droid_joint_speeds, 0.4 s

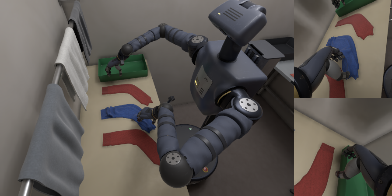R joints 71 69 -79 104 52 -61 56, 573 -368 904, 1 1 -100, 98 -20 0, 63, tips 15 8 124, 21 86 125, 4 86 125, -12 86 122, -28 88 109. L joints 93 31 -117 132 35 -56 79, 385 15 861, 1 1 -100, -74 68 0, 52, tips 15 -14 124, 21 -80 125, 4 -80 125, -12 -81 121, -28 -83 109. Torso joints 665. Base. Camera 463 497 1636, -9 -64 -76, -99 14 0

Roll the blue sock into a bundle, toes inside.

[-0.03, -0.01, -0.01, -0.01, -0.03, 0.03, 0.02, 0.34, 0.000, 0.000, 0.000, 0.000, 0.000, 0.000, 0.000, 0.000, 0.000, 0.000, 0.000, 0.000, 0.000, 0.000, 0.000, 0.18, 0.02, -0.27, -0.18, 0.19, 0.73, -0.69, 0.46, 0.000, 0.000, 0.000, 0.000, 0.000, 0.000, 0.000, 0.000, 0.000, 0.000, 0.000, 0.000, 0.000, 0.000, 0.000, 0.017, 0.000, 0.000, 0.000]
